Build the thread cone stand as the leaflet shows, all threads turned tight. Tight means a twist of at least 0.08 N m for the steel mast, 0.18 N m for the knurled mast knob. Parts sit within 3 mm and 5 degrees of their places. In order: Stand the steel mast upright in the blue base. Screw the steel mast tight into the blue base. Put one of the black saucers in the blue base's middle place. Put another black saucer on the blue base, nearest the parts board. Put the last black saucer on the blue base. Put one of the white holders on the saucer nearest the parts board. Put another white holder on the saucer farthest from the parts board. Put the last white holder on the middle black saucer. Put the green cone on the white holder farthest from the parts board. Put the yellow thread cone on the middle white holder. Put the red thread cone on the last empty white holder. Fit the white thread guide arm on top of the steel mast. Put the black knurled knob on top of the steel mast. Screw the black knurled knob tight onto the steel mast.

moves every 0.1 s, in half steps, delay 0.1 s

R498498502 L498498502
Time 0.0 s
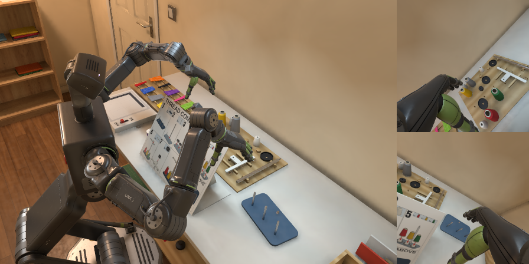C538 R537684451499600499592501538096t515488623i521606624m504606625r487607622l472604602e490679384 L513681547500600500408500462096t515512623i521394624m504394625r487393622l472396602e443659594

R498492502 L498494502
R496482501e500484500 L496482501e500484500
R496466501e498468498 L496468499e500468500
R498454502e500458500 L496454501e500458500
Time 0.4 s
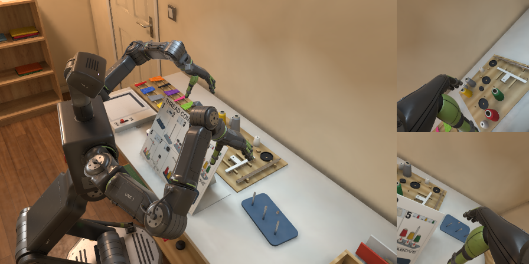C538 R537682451499600499592501538096t515488623i521606624m504606625r487607622l472604602e490678384 L513679548500600500408500462096t515512623i521394624m504394625r487393622l472396602e443658594

R498446502e503456505 L498446502e501454496
R498450502e504458503 L498450502e501456496
R496456499e500460500 L496458499e502460498
R496456499e500460500 L496458501e502460500
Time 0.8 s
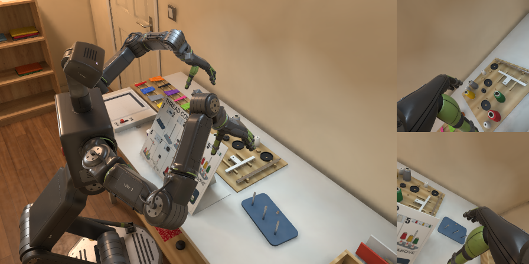C538 R537671451499600499592501538096t515488623i521606624m504606625r487607622l472604602e490668385 L513668547500600500407500462096t515512623i521394624m504394625r487393622l472396602e443648594

R496456501e500458500 L498456502e500458500
R498456502e500458500 L498456502e500460500
R498458502e500460500 L496458501e500462500
R498460502e500462500 L496460501e502462500
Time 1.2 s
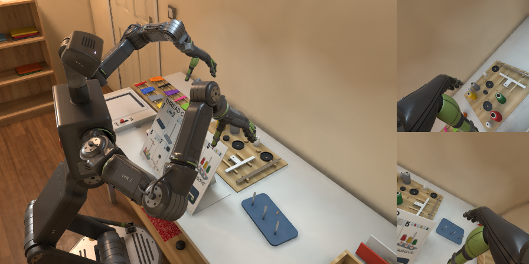C538 R537662451499600499592501538096t515488623i521606624m504606625r487607622l472604602e490659385 L513659547500600500407500462096t515512623i521394624m504394625r487393622l472396602e443639594

R496460501e500462498 L496462501e502462502
R496466501e497462495 L498466502e501462504
R496478501e497474495 L498480502e500474502
hold
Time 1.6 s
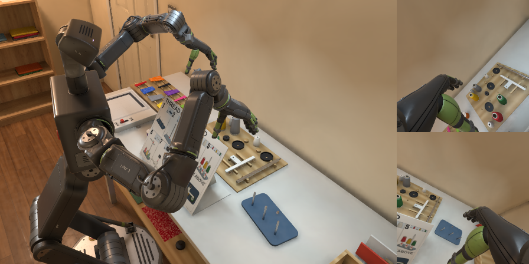C538 R537655451499600499592501538096t515488623i521606624m504606625r487607622l472604602e490651384 L513652547500600500408500462096t515512623i521394624m504394625r487393622l472396602e443630594

L496498501
hold
hold
hold
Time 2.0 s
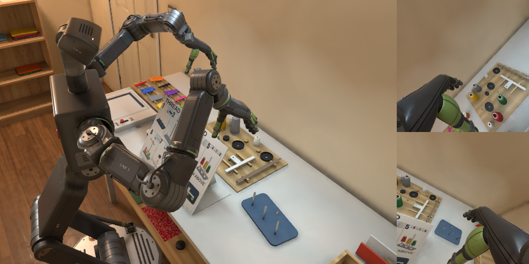C538 R537655451499600499592501538096t515488623i521606624m504606625r487607622l472604602e489650384 L513652547500600500408500462096t515512623i521394624m504394625r487393622l472396602e443629594

hold
Ri501500500r500494501l500499500
Ri502500500m501500500r500467498l502482507
Rm502500500r502439474l505451500
Rm502500500r502447453l507439474
Ri501500500r504472453l505458452
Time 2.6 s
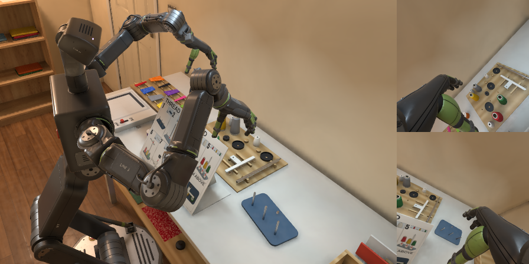C538 R537655451499600499592501538096t515488623i523605624m505606625r486567616l473580609e490650384 L513652547500600500408500462096t515512623i521394624m504394625r487393622l472396602e443629594

Rr501494474l503486463
R498498502r500499492l500500482
Rr500500498l500501496
Rt500510501i500486501m500489500r500501496l501501497 L493500515500500498500
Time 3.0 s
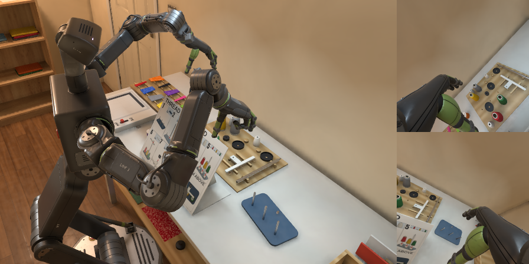C538 R537655451499600499592501538096t515488623i524605624m506606625r490540570l478538564e490650384 L513652547500600500408500462096t515512623i521394624m504394625r487393622l472396602e443629594

Rt500512501i500485501m500488500 L486504544501500496500
Rt500514501i500488500m500488500 L478510577503500492500
Rt500512500i500489500m500488500 L471516605504500491500
Rt500512500i500488500m500488500 L466518622504500489500
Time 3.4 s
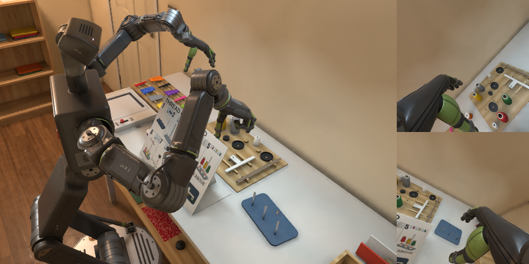C538 R537655450499600499592501538077t515500624i524590625m506594625r490540566l479539560e490650384 L511653556503600502408503462096t515512623i521394624m504394625r487393622l472396602e437632600

Rt500512500i500488500m500488500 L466518626504500489500e412544564
Rt500511500i500488500m500488500 L466520624504500489500e407540553
Rt500510500i500489500m500488500 L468520624506500489500
Rt500509500i500494500m500493500 L468520626506500489500
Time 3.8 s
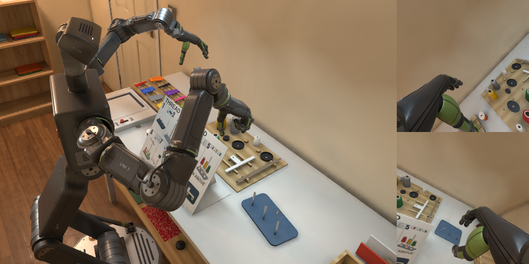C538 R537655451499600499592501538047t515515625i524575626m506579625r490540566l479539560e489650384 L505657583511599504408512462096t515512623i521394624m504394625r487393622l472396602e418642614

Rt500504500i500497500m500495500 L468518624504500489500
Rt500503500m500496500 L468518622504500489500
Ri500498500m500498500 L469520618504500489500
Rt501509498i500495499m500496499r500500498l500500498 L473526595504500491500
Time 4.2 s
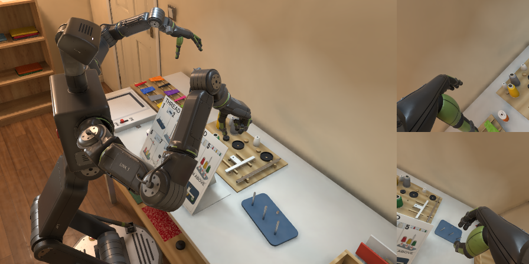C538 R537655451499600499592501538032t515523625i524569626m506570625r490540566l479539560e489650384 L499662610520598508409521463096t515512623i521394624m504394625r487393622l472396602e400652620

Rt500502500i500500499m500499500r500499500l499500500 L484540554503500494500
Ri500502500l500500501 L495540519503500496500e478510500
Rr500500501 L498522502
Rm500501500 L498502498
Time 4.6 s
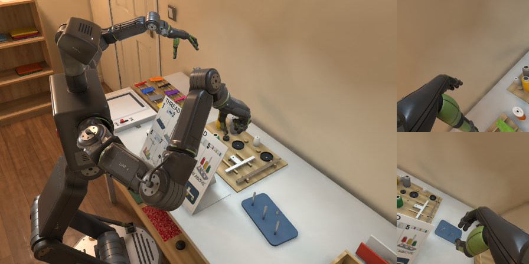C538 R536655451499600499592501538026t515526624i524567625m506567625r490540566l478539559e490650384 L495670624524597509410526464096t515512623i521394624m504394625r487393622l472396602e390657621

hold
hold
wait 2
R496496497 L496496497
R494496497
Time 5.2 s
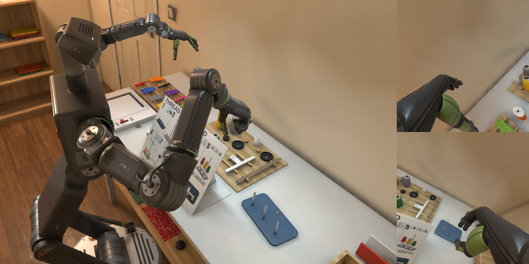C538 R537655451499600499592501538028t515525625i524568625m506568625r490540566l479539560e490650384 L495671624525596510411527464096t515512623i521394624m504394625r487393622l472396602e390657621

hold
hold
L498496500
hold
B501495507
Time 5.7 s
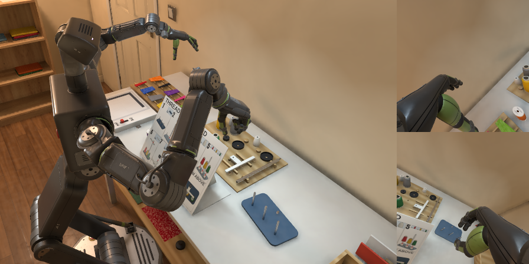C538 R536654451499600499592501538028t515525625i524568625m506568625r490540566l479539560e489650384 L495670624525596510411527464096t515512623i521394624m504394625r487393622l472396602e390656621

R498498500 B502486520
B503474536
B505465549
B507457559
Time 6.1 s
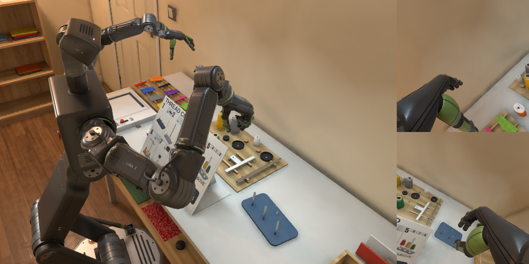C538 R540654455500600499590501544028t515525625i524568625m506568625r490540566l479539560e498650384 L490671626524596511413527459096t515512623i521394624m504394625r487393622l472396602e385656615

B509452566
B509449571
B509448572
B509451569
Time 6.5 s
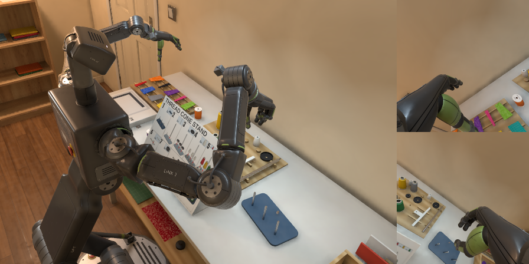C538 R554654461499600499582501558028t515525625i524568625m506568625r490540566l479539560e528650387 L476670621522596515421527445096t515512623i521394624m504394625r487393622l472396602e372656592

B508456562
B507462553
B505471541
B503481527
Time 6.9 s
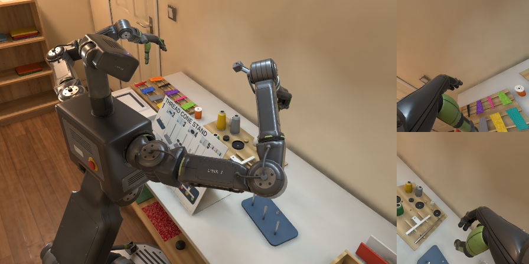C538 R570655476499600499567501574028t515525625i524568625m506568625r490540566l479539560e556650396 L459670615518596520435527429096t515512623i521394624m504394625r487393622l472396602e364656567

B501492512
hold
hold
hold
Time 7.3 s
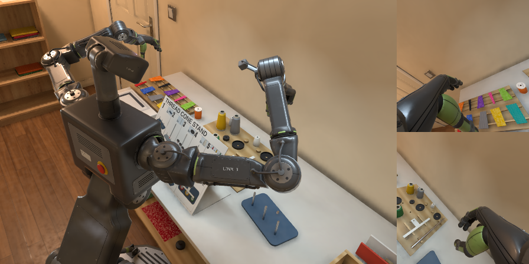C538 R573654480500600499563501578028t515525625i524568625m506568625r490540566l479539560e563649400 L455670614517596520438527426096t515512623i521394624m504394625r487393622l472396602e362657560

hold
hold
hold
hold
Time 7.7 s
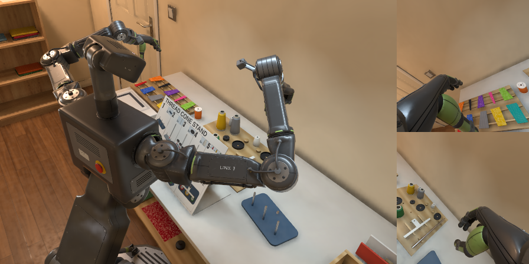C538 R572654480500600499563501577028t515525625i524568625m506568625r490540566l479539560e563650399 L454670614517596520438527426096t515512623i521394624m504394625r487393622l472396602e363656561

hold
hold
E493503
E471512
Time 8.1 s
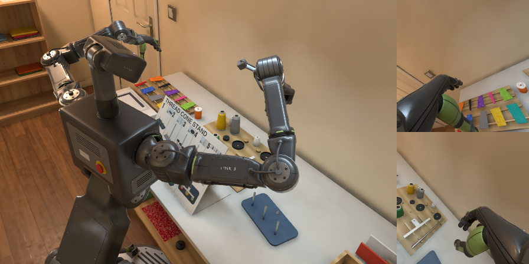C538 R572654480500600499563501577028t515525625i524568625m506568625r490540566l479539560e563650399 L454670614517596520438527426096t515512623i521394624m504394625r487393622l472396602e363656561

E443523
E424531
E426530
E449521
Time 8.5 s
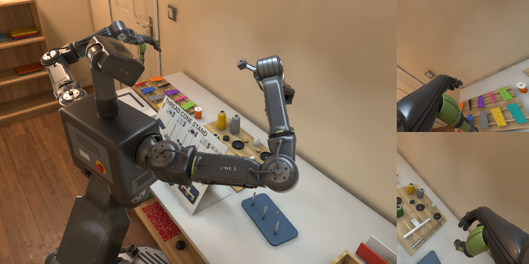C538 R572654480500600499563501577028t515525625i524568625m506568625r490540566l479539560e563650399 L454670614517596520438527426096t515512623i521394624m504394625r487393622l472396602e363656561

hold
hold
hold
hold
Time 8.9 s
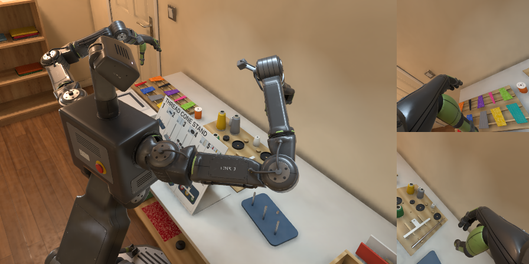C538 R572654480500600499563501577028t515525625i524568625m506568625r490540566l479539560e563650399 L454670614517596520438527426096t515512623i521394624m504394625r487393622l472396602e363656561

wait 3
R498498499502500501500
R492500504503500505500
R486502510505500510500
R480502519510500516500
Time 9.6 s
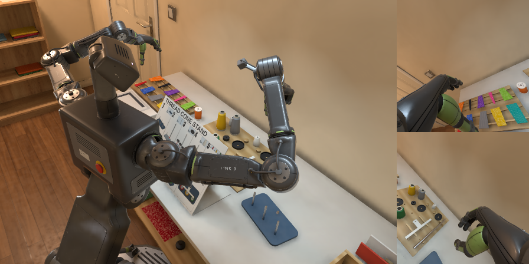C538 R571655481497600500563502577028t515525625i524568625m506568625r490540566l479539560e563650399 L454670614517596520438527426096t515512623i521394624m504394625r487393622l472396602e363656561

R472500523512500521500
R464500529515500526500
R456500533519502533500
R451496537520504542500
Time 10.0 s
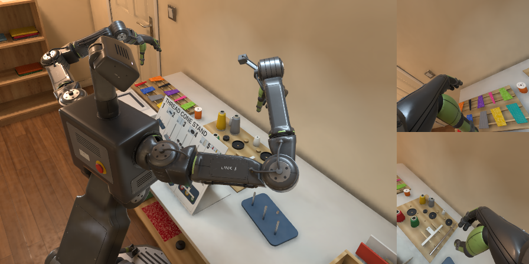C538 R564655488480598510563504578028t515525625i524568625m506568625r490540566l479539560e563651401 L454670614517596520438527426096t515512623i521394624m504394625r487393622l472396602e363656561

R446490538521504548500
R439482540521506555500
R435474541520508563500e503508505
R435466541519508573500e502504507
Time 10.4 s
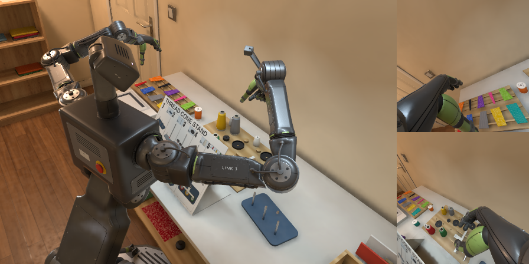C538 R551652497447581526562517576028t515525625i524568625m506568625r490540566l479539560e564653402 L454670614517596520438527426096t515512623i521394624m504394625r487393622l472396602e363656561

R438454539517510581500
R445444535513512588500
R454432532508514597500
R468424530503514604500
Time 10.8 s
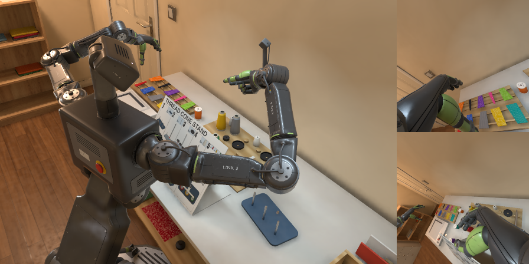C538 R536640506413532538549545574028t515525625i524568625m506568625r490540566l479539560e565655404 L454670614517596520438527426096t515512623i521394624m504394625r487393622l472396602e363656561

R483418526497514612500
R504416522488512618500
R523420520483508622500
R538426518478504625500e501508504
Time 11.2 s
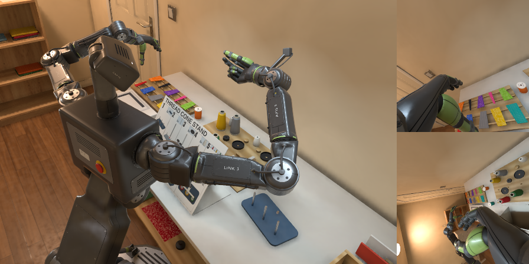C538 R535620513422460548504574568028t515525625i524568625m506568625r490540566l479539560e566658406 L454670614517596520438527426096t515512623i521394624m504394625r487393622l472396602e363656561

R551438518473500626500
R560448515469496627500
R565462514468490628500
R567472514468484628500
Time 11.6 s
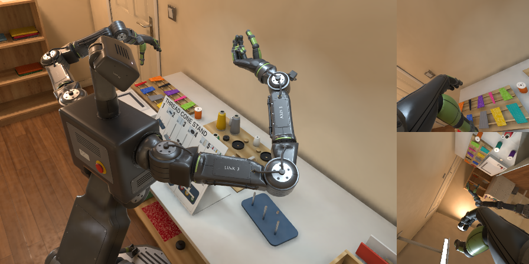C538 R549605518482424563437558552028t515525625i524568625m506568625r490540566l479539560e566660407 L454670614517596520438527426096t515512623i521394624m504394625r487393622l472396602e363656561

R564480516470480629500e499492504
R560484516470480629500
R552488514474482624500
R541490515476486616500
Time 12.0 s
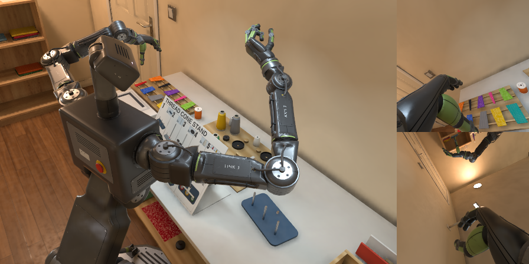C538 R566603523537452580407486535028t515525625i524568625m506568625r490540566l479539560e566659407 L454670614517596520438527426096t515512623i521394624m504394625r487393622l472396602e363656561

R529490513478492604500
R513492510477500589500e496460505
R498500506471506573500e494456505
R484508499465508558500
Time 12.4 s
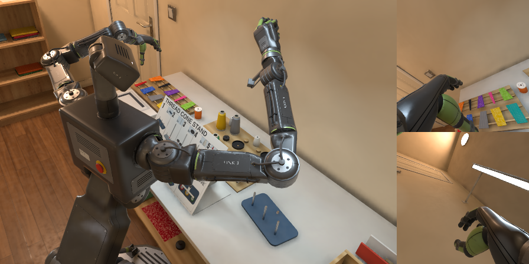C538 R572604526552502585438433540028t515525625i524568625m506568625r490540566l479539560e565652408 L454670614517596520438527426096t515512623i521394624m504394625r487393622l472396602e363656561

R476516490462510547500
R472524481460512540500e489454496
R476534476457512537500e487454496
R483538467457514537500e487458496
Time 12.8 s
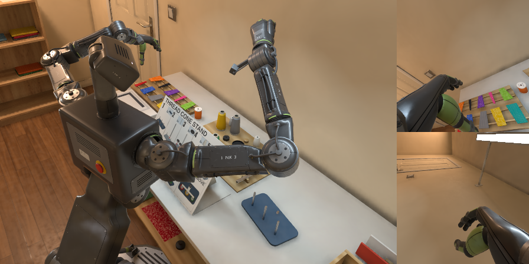C538 R568609525551539576463429561028t515525625i524568625m506568625r490540566l479539560e563643407 L454670614517596520438527426096t515512623i521394624m504394625r487393622l472396602e363656561

R491542462459518538500e488466498
R501540456462522536500e490472499
R510540455463524537500e491476501
R515536452467528538500e492480504
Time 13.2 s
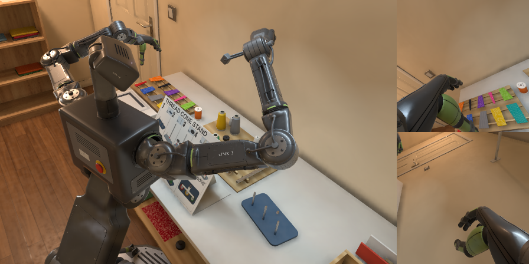C538 R566620515542576549494448585028t515525625i524568625m506568625r490540566l479539560e561635406 L454670614517596520438527426096t515512623i521394624m504394625r487393622l472396602e363656561

R519532452472530537500e494484505
R523528453474532536500
R522524455477532533500
R522520457480532531500
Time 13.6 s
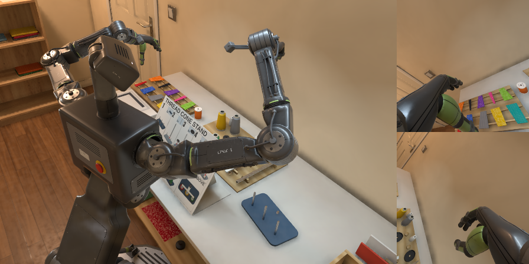C538 R570629504527593523527469591028t515525625i524568625m506568625r490540566l479539560e559632407 L454670614517596520438527426096t515512623i521394624m504394625r487393622l472396602e363656561

R519516460483530528500
R516514463484528524500
R513512466485526521500
R511508470488522517500
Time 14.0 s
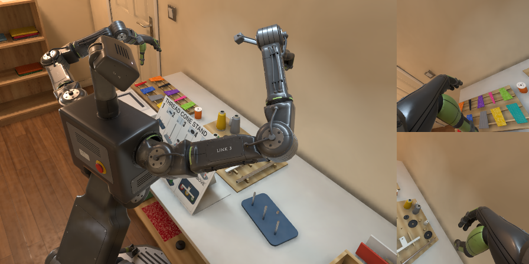C538 R573633495510599507551489585028t515525625i524568625m506568625r490540566l479539560e559630407 L454670614517596520438527426096t515512623i521394624m504394625r487393622l472396602e363656561

R508506475491518514500
R504504480493514510500
R503502484494510506500
R501500490497506503500
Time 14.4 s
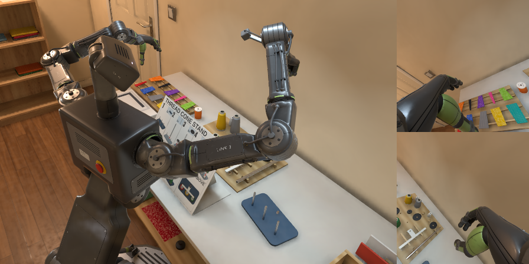C538 R575634490501600500562500579028t515525625i524568625m506568625r490540566l479539560e559629408 L454670614517596520438527426096t515512623i521394624m504394625r487393622l472396602e363656561

hold
hold
R500516500498512499500
R503538505496526501500
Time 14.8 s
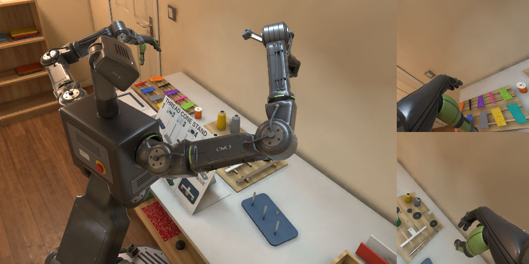C538 R575635490500600499564501577028t515525625i524568625m506568625r490540566l479539560e558629408 L454670614517596520438527426096t515512623i521394624m504394625r487393622l472396602e363656561

R503560509496540501500
R502572513494550500500
R502582515492556500500
R503590516492560500500
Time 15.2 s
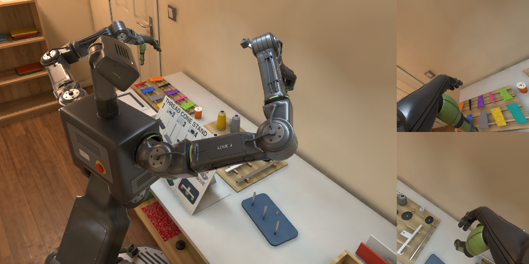C538 R576649492498600494585504552028t515525625i524568625m506568625r490540566l479539560e560630410 L454670614517596520438527426096t515512623i521394624m504394625r487393622l472396602e363656561

R503592516492562500500
R503590516492562500500
R503590516492562500500e499496563
R504592514492562500500e492488567
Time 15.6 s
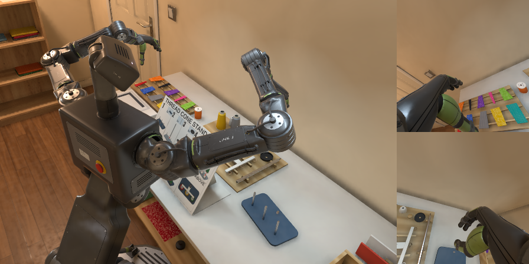C538 R576669496495599489599506509028t515525625i524568625m506568625r490540566l479539560e561632421 L454670614517596520438527426096t515512623i521394624m504394625r487393622l472396602e363656561

R504590514492562500500e488488574
R504590514494562500500e492506579
R506590514494562498500e498528581
R506592514492562500500e498544581
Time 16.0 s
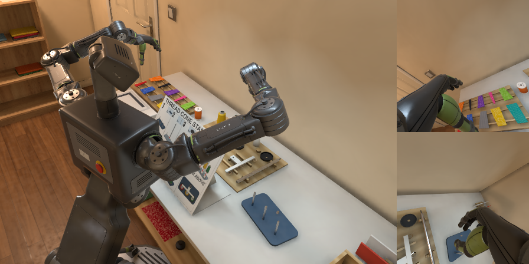C538 R577687499490599487595505468028t515525625i524568625m506568625r490540566l479539560e560631436 L454670614517596520438527426096t515512623i521394624m504394625r487393622l472396602e363657561

R506592514492562500500e494552580
R505592512494558500500
R503594509494546500500
R503598505496534499500
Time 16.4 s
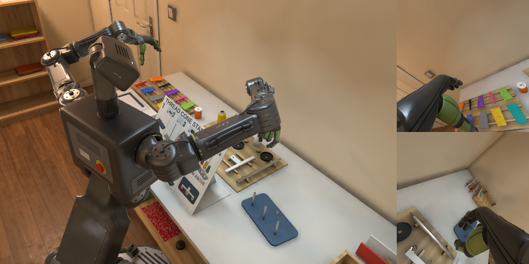C538 R578710503484598487567501426028t515525625i524568625m506568625r490540566l479539560e559642453 L454670614517596520438527426096t515512623i521394624m504394625r487393622l472396602e363656561

R500600500498518499500
R499596497500506500500e495552522
R499580497e495542517
R501560498e494532513
